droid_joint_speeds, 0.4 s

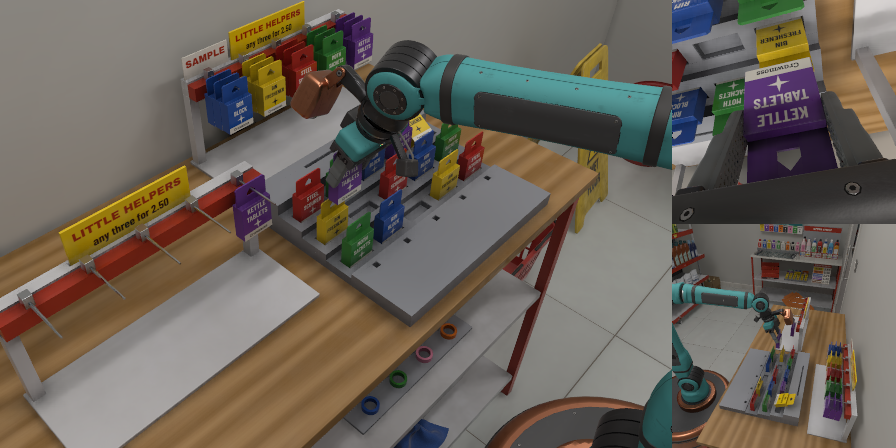R joints 5 -11 108 -8 60 17, 627 -78 189, 39 -15 -91, 35 94 -1, 57. Camera 313 716 854, 28 -68 -68, -91 -40 2

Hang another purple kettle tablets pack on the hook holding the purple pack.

[-0.45, 0.08, -0.06, -0.19, 0.08, 0.50, 0.50]
